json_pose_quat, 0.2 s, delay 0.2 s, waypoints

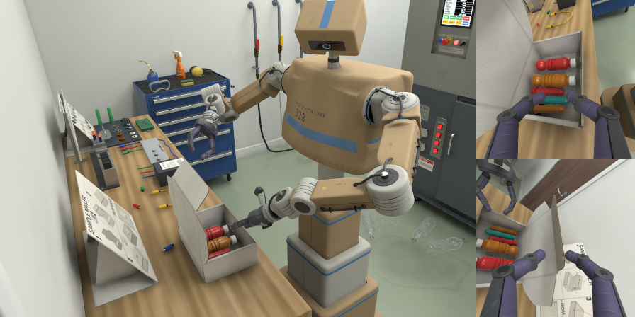R 470 -147 334, 66 65 -38, 62 -18 76, 30, tips 0 -24 145, 0 22 147. L 440 63 142, 28 -70 -65, -95 -9 -31, 32, tips 0 25 146, 0 -24 147. Base. Camera 884 895 865, -42 -78 -45, -86 51 -7
{"right": {"position": [0.470, -0.147, 0.334], "rotation": [0.051, 0.534, 0.637, 0.553], "gripper": 0.030, "thumb": [0.000, -0.024, 0.145], "index": [0.000, 0.022, 0.147]}, "left": {"position": [0.440, 0.063, 0.142], "rotation": [0.156, 0.629, -0.656, 0.387], "gripper": 0.032, "thumb": [0.000, 0.025, 0.146], "index": [0.000, -0.024, 0.147]}, "base": [0.000, 0.000, 0.000]}

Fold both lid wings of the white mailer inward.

{"right": {"position": [0.495, -0.228, 0.293], "rotation": [-0.045, 0.675, 0.526, 0.515], "gripper": 0.032, "thumb": [0.000, -0.025, 0.146], "index": [0.000, 0.023, 0.147]}, "left": {"position": [0.511, 0.137, 0.164], "rotation": [0.186, 0.726, -0.521, 0.408], "gripper": 0.033, "thumb": [0.000, 0.026, 0.145]}}
